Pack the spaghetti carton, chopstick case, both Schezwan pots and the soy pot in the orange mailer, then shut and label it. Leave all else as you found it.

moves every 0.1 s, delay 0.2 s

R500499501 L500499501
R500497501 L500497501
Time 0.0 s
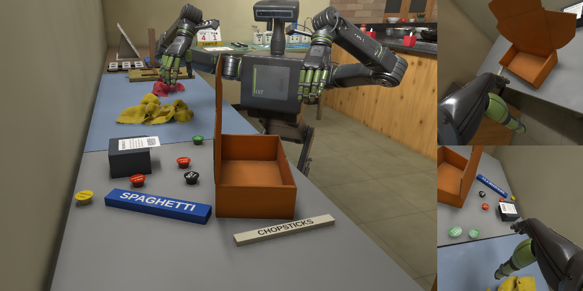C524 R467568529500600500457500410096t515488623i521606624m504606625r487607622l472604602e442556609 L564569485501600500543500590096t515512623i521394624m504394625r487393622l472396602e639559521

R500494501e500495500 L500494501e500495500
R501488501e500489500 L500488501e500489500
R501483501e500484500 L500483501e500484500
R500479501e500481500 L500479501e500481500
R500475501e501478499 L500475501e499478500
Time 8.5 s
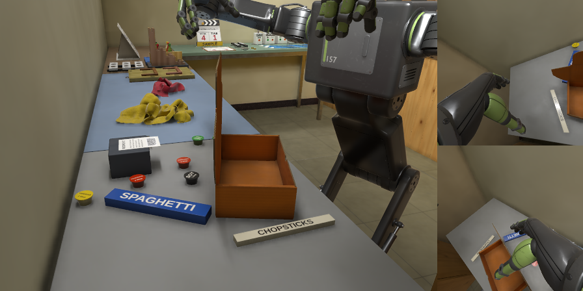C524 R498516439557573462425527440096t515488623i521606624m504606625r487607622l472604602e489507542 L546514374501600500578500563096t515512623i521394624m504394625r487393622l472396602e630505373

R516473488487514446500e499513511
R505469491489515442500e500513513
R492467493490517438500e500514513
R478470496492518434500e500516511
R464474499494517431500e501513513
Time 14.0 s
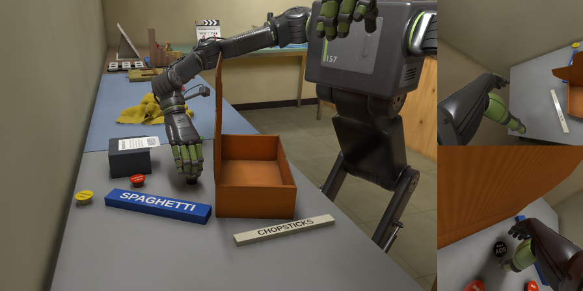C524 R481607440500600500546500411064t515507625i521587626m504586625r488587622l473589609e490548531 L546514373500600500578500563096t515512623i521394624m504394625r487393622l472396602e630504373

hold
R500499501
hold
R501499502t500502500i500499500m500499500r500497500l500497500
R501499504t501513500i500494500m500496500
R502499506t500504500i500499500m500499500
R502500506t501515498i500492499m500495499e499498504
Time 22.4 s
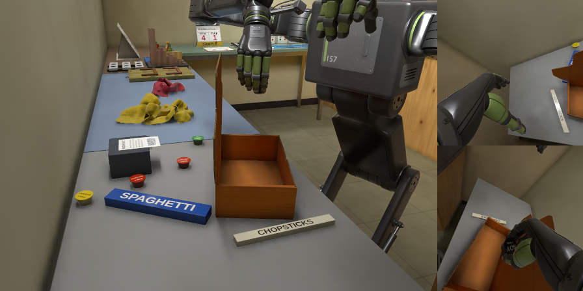C524 R524556443502600501487501401028t515524624i521567625m504567625r488561622l473563609e488512534 L546514373501600500578500563096t515512623i521394624m504394625r487393622l472396602e630504373

R502554506500515501500
R509553508499516501500
R514551509499516501500
R516551509499514502500
R515549508499512502500e508536483
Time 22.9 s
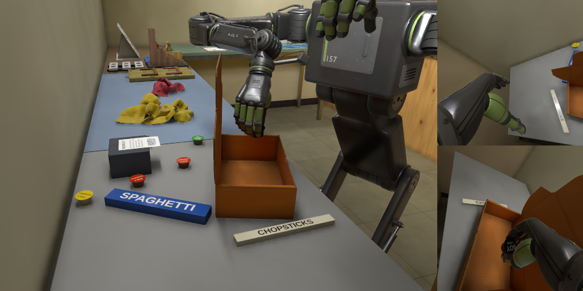C524 R527588447502600501458502409028t515524624i521567625m504567625r488561622l473563609e487532529 L546514374500600500578500563096t515512623i521394624m504394625r487393622l472396602e630504373

R511545506499508501500e508530489
R505538503500504501500
R501528501
R500519501
R500512501
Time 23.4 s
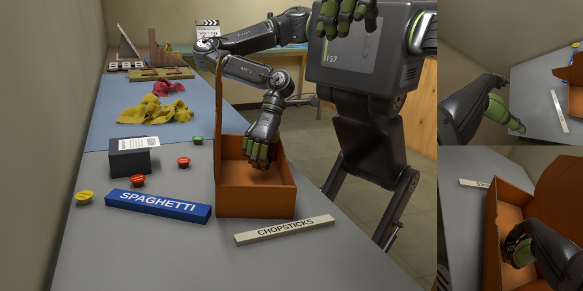C524 R532610449500600501446501416028t515524624i521567625m504567625r488561622l473563609e490546524 L546514374500600500578500563096t515512623i521394624m504394625r487393622l472396602e630504373

R500507501
R501503501
hold
R500502502500500500500
hold
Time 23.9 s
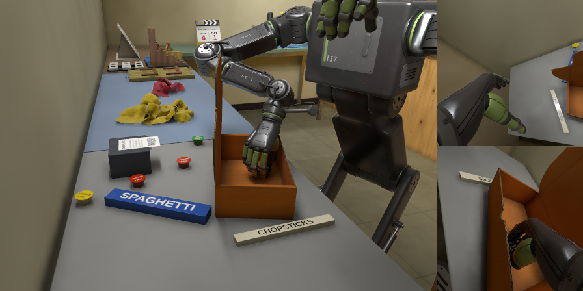C524 R532614449500600500446500416027t515524624i521566625m504566625r488561622l473563609e492550524 L546514374500600500578500563096t515512623i521394624m504394625r487393622l472396602e630504373

hold
R500499501500500500500
hold
hold
hold
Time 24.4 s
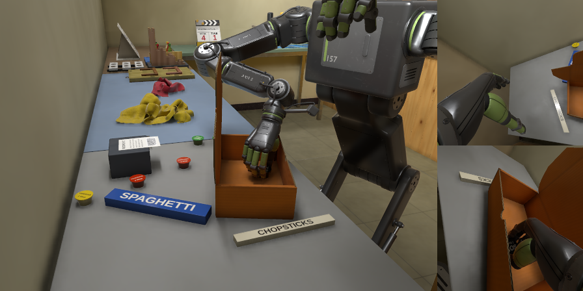C524 R531614449499600500446499416028t515524624i521566625m504567625r488561622l473563609e492550524 L546514374500600500578500563096t515512623i521394624m504394625r487393622l472396602e630504373

R500499501
hold
hold
hold
hold
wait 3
